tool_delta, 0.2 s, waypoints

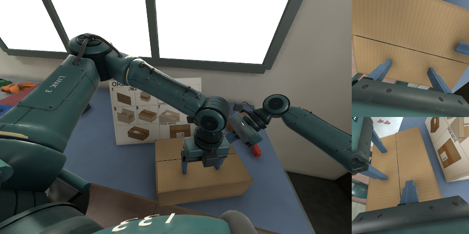R 161 367 295, -67 74 -10, -14 1 99, 0. L 78 370 209, 0 100 -1, 99 0 14, 94. Base. Head 23 39. Camera 492, 0 63 78, 100 0 0

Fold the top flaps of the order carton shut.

R494515498500500500501 L518506507500501500501 B500500500 E499500
